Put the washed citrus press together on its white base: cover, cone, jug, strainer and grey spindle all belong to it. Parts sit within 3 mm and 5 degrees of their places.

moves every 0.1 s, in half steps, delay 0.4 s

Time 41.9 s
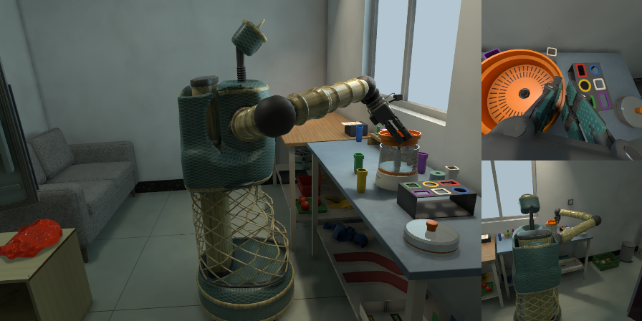C518 R643584541559577478464500407011e520546473

hold
R498500504
hold
hold
R500498502
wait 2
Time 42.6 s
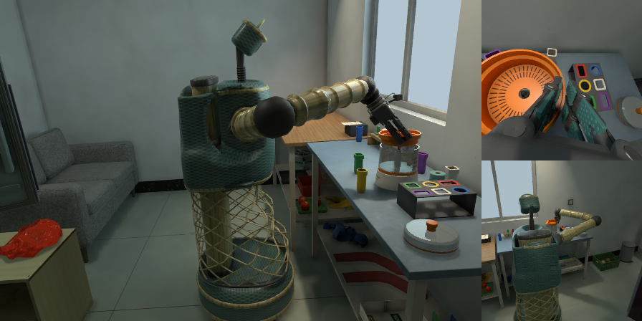C518 R643584541560577478465501407011e519546473

R504506506504500500500
R508514510508500500500
R508520508508500500500
R504524504
R502526502502500500500
R500530502
R500526502
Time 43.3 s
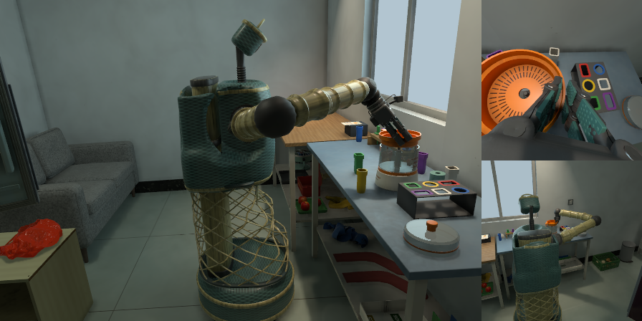C518 R644586542560578481464505407011e520546473

R498520502
R498512502
hold
hold
R500502500500500500524
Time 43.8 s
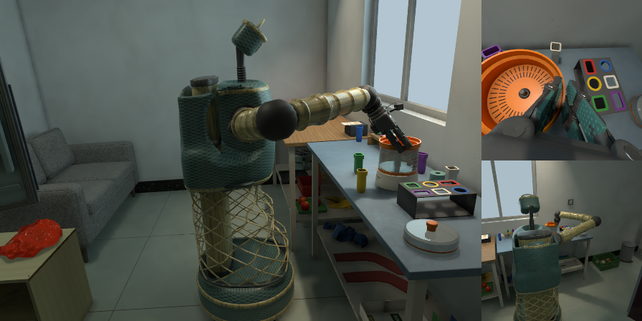C518 R645594543560578482464506407011e520549473

hold
hold
hold
hold
hold
R500476502500500500520
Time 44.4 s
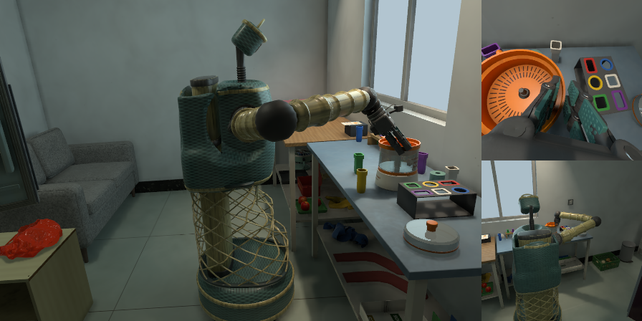C518 R645595542560578482464506407034e520549473

R502452504
R504438518e512474508
R508436536
R516448564500496502500
R522464588500492502500
R524482602500486504500
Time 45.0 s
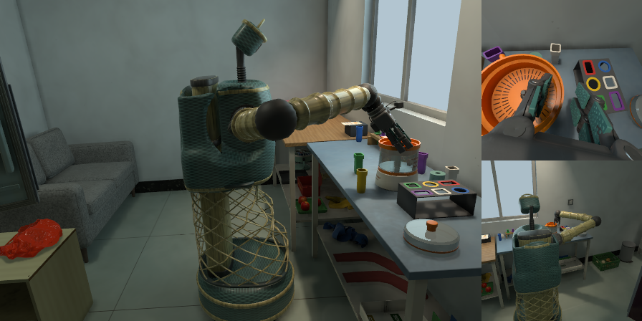C518 R645588543560578482464506407055e521546474

R526494608502480508500
R526504608502474510500
R526510608502470510500e572462546
R526512608502466512500e572470546
R524512606500464512500e570472548
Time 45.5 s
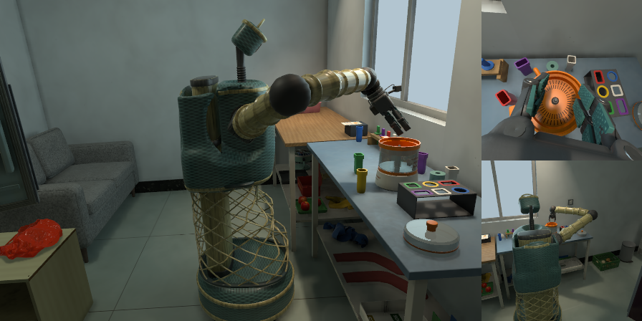C518 R650578563559580487471505404055e537528484

R524510606500464512500e572474552
R524512608500464512500e574480556
R526512608498464512500e576484560
R526512606498464512500
R526510606498464512500
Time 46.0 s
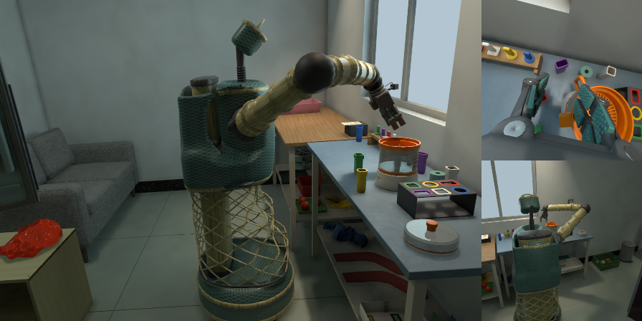C518 R657581592551586503499504400055e557518497

R524512604496464512500
R524512604496464510500
R526512606496464510500
R526512604494466510500
R524512604492466510500
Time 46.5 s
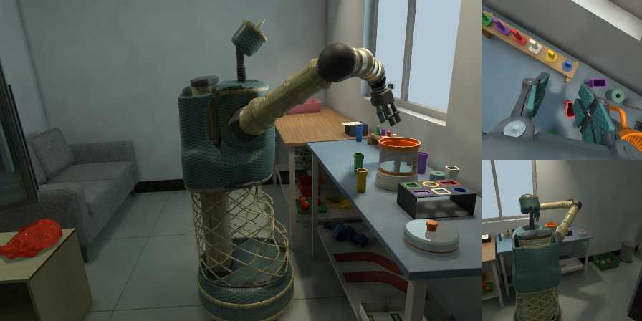C518 R664584620537592515531503405055e578514515

R524512604492464508500
R524510604492464508500
R524510602492466508500
R524512604492466506500
R524514606490466506500
